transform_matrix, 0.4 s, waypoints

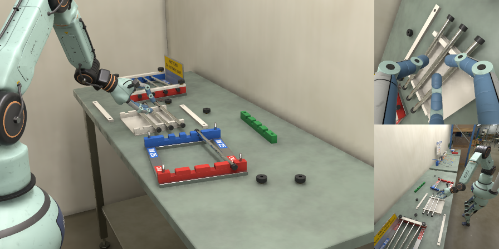R 498 411 98, 79 -1 -61, -61 -4 -79, 29, tips 0 -22 147, 20 11 146, -19 11 146. Base. Camera 4 -1045 623, 37 85 -37, 91 -42 -4
matrix: 0.017 -0.612 0.791 0.498 -0.999 -0.043 -0.012 0.411 0.041 -0.790 -0.612 0.098; gripper: 0.029; thumb: 0.000 -0.022 0.147; index: 0.020 0.011 0.146; middle: -0.019 0.011 0.146
base: 0.000 0.000 0.000

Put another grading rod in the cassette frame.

matrix: -0.007 -0.610 0.792 0.480 -1.000 0.005 -0.005 0.486 -0.001 -0.792 -0.610 0.072; gripper: 0.028; index: 0.019 0.010 0.146; middle: -0.019 0.011 0.147
